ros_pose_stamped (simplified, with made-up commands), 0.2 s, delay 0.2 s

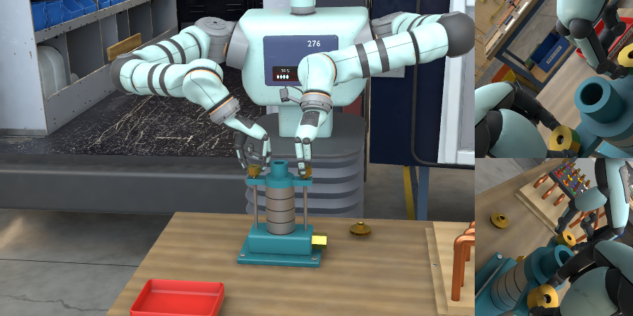R 504 -54 195, 0 -1 -100, 10 99 -1, 12, tips 14 23 104, 14 57 105, 6 37 55. L 504 51 195, -1 -1 -100, -100 9 1, 12, tips 12 -23 104, 13 -57 105, 6 -37 55. Base. Camera 1831 191 673, -93 -19 -32, -19 98 -4
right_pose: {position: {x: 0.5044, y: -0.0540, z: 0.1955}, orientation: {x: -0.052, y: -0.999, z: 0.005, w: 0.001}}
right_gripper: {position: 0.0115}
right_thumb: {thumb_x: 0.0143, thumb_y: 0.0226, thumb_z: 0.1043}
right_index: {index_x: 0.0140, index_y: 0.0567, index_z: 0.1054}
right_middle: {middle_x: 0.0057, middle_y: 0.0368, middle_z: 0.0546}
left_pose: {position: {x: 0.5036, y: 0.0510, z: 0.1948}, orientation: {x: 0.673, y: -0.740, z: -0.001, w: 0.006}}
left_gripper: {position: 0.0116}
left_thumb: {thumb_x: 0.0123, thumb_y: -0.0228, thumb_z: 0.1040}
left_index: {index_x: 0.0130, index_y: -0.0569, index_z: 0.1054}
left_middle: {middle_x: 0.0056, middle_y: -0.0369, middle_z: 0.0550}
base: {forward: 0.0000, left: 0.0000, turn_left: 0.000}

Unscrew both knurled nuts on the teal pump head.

right_pose: {position: {x: 0.5057, y: -0.0534, z: 0.1959}, orientation: {x: 0.242, y: -0.970, z: -0.002, w: 0.001}}
right_gripper: {position: 0.0000}
right_thumb: {thumb_x: 0.0130, thumb_y: 0.0384, thumb_z: 0.0993}
right_index: {index_x: 0.0151, index_y: 0.0411, index_z: 0.1003}
right_middle: {middle_x: 0.0057, middle_y: 0.0373, middle_z: 0.0530}
left_pose: {position: {x: 0.5045, y: 0.0510, z: 0.1964}, orientation: {x: 0.857, y: -0.515, z: 0.002, w: 0.000}}
left_gripper: {position: 0.0000}
left_thumb: {thumb_x: 0.0144, thumb_y: -0.0379, thumb_z: 0.0993}
left_index: {index_x: 0.0150, index_y: -0.0410, index_z: 0.1005}
left_middle: {middle_x: 0.0056, middle_y: -0.0374, middle_z: 0.0534}
base: {forward: 0.0001, left: 0.0000, turn_left: 0.000}
